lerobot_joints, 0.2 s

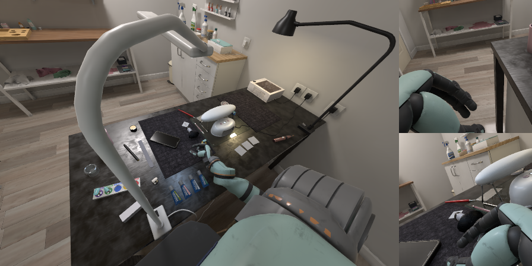R joints -21 26 -6 129 -17 -40 135, 404 -307 60, 80 43 -42, 48 -88 3, 7, tips 13 25 104, 13 53 106, 5 37 62. L joints 5 23 26 127 86 -103 56, 418 311 117, 10 -56 -82, -99 -17 0, 17, tips 13 -24 104, 20 -54 105, 6 -54 106. Torso joints 208. Base. Head -40 41. Camera 141 -55 579, 46 -49 -74, -64 -76 11
{"right_j1.pos": -20.9, "right_j2.pos": 25.6, "right_j3.pos": -6.3, "right_j4.pos": 129.3, "right_j5.pos": -17.3, "right_j6.pos": -40.0, "right_j7.pos": 135.0, "right_grip.pos": 9, "right_thumb_x.pos": 12.8, "right_thumb_y.pos": 25.2, "right_thumb_z.pos": 104.3, "right_index_x.pos": 12.7, "right_index_y.pos": 53.2, "right_index_z.pos": 105.6, "right_middle_x.pos": 5.3, "right_middle_y.pos": 36.7, "right_middle_z.pos": 62.1, "left_j1.pos": 4.7, "left_j2.pos": 23.1, "left_j3.pos": 25.9, "left_j4.pos": 127.1, "left_j5.pos": 85.7, "left_j6.pos": -102.5, "left_j7.pos": 56.5, "left_grip.pos": 21, "left_thumb_x.pos": 12.6, "left_thumb_y.pos": -24.4, "left_thumb_z.pos": 104.1, "left_index_x.pos": 19.6, "left_index_y.pos": -54.0, "left_index_z.pos": 105.0, "left_middle_x.pos": 5.9, "left_middle_y.pos": -54.3, "left_middle_z.pos": 105.7, "t1.pos": 208.5, "forward.pos": 0.0, "left.pos": 0.0, "turn_left.pos": 0.0, "pan.pos": -40.5, "tilt.pos": 40.7}

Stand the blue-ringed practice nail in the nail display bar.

{"right_j1.pos": -23.0, "right_j2.pos": 22.5, "right_j3.pos": 0.1, "right_j4.pos": 128.3, "right_j5.pos": -19.1, "right_j6.pos": -39.8, "right_j7.pos": 138.2, "right_grip.pos": 9, "right_thumb_x.pos": 12.7, "right_thumb_y.pos": 25.1, "right_thumb_z.pos": 104.3, "right_index_x.pos": 12.6, "right_index_y.pos": 53.4, "right_index_z.pos": 105.7, "right_middle_x.pos": 5.3, "right_middle_y.pos": 36.7, "right_middle_z.pos": 62.2, "left_j1.pos": 4.8, "left_j2.pos": 23.3, "left_j3.pos": 25.9, "left_j4.pos": 127.3, "left_j5.pos": 85.8, "left_j6.pos": -102.7, "left_j7.pos": 56.8, "left_grip.pos": 22, "left_thumb_x.pos": 12.6, "left_thumb_y.pos": -24.2, "left_thumb_z.pos": 104.1, "left_index_x.pos": 19.6, "left_index_y.pos": -54.0, "left_index_z.pos": 105.0, "left_middle_x.pos": 5.9, "left_middle_y.pos": -55.0, "left_middle_z.pos": 105.1, "t1.pos": 207.2, "forward.pos": 0.0, "left.pos": 0.0, "turn_left.pos": 0.0, "pan.pos": -40.3, "tilt.pos": 40.7}
